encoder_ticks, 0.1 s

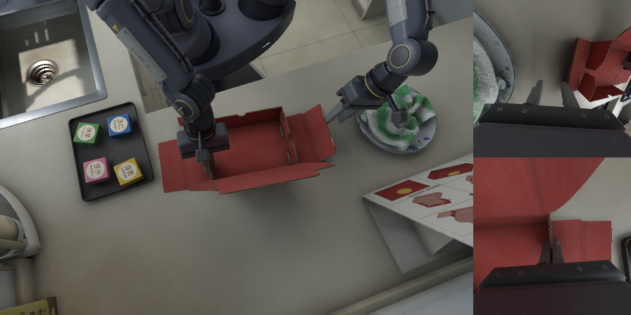R joints 39 14 27 119 -56 35 52, 422 -348 17, 30 -14 -94, -43 -90 0, 2. L joints -13 52 10 68 -3 69 -1, 531 -25 54, -16 -38 -91, -37 -83 41, 37. Torso joints 393. Base. Camera 659 -453 748, -27 22 -94, 63 78 0
2488,2213,2354,3407,1411,2447,2643,2,1899,2637,2167,2824,2017,2829,2037,37,393,0,0,2048

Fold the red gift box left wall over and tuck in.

2493,2234,2353,3401,1412,2443,2622,0,1943,2649,2217,2819,2085,2833,2005,58,392,0,0,2048
